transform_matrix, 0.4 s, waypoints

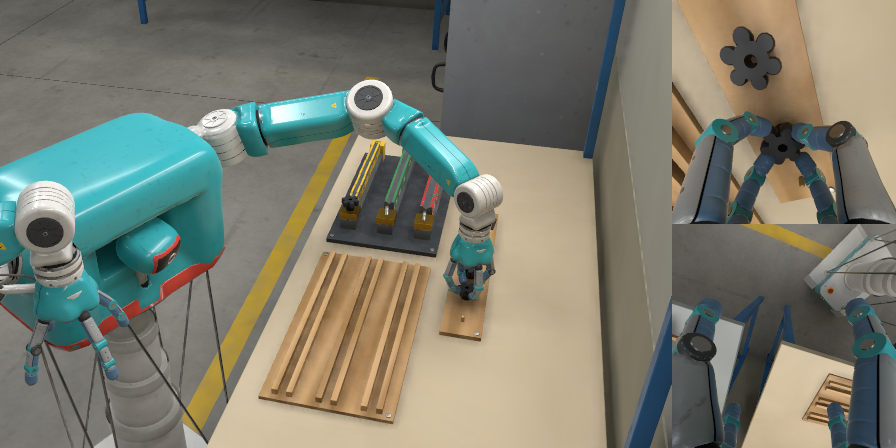R 375 -294 1144, 0 -1 -100, 0 100 -1, 126, tips 0 -73 123, 72 0 123, 0 72 123, -72 0 123. L 570 432 898, 1 -1 -100, 60 80 0, 25, tips 0 18 122, 24 0 122, 0 -21 122, -24 0 123. Base. Camera 1140 -657 1871, -53 63 -56, 77 64 0
right matrix: -1.000 0.000 0.000 0.375 0.000 1.000 -0.005 -0.294 0.000 -0.005 -1.000 1.144; gripper: 0.126; thumb: 0.000 -0.073 0.123; index: 0.072 0.000 0.123; middle: 0.000 0.072 0.123; ring: -0.072 0.000 0.123
left matrix: -0.804 0.595 0.010 0.570 0.595 0.804 -0.013 0.432 -0.016 -0.005 -1.000 0.898; gripper: 0.025; thumb: 0.000 0.018 0.122; index: 0.024 0.000 0.122; middle: 0.000 -0.021 0.122; ring: -0.024 0.000 0.123
base: 0.000 0.000 0.000

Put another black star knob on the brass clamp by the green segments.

right matrix: -1.000 0.000 0.000 0.375 0.000 1.000 -0.005 -0.294 0.000 -0.005 -1.000 1.145
left matrix: -0.858 0.513 0.006 0.562 0.513 0.858 -0.013 0.434 -0.011 -0.008 -1.000 0.959; gripper: 0.010; thumb: 0.000 -0.009 0.105; index: -0.015 0.000 0.096; middle: 0.000 0.015 0.096; ring: 0.015 0.000 0.095
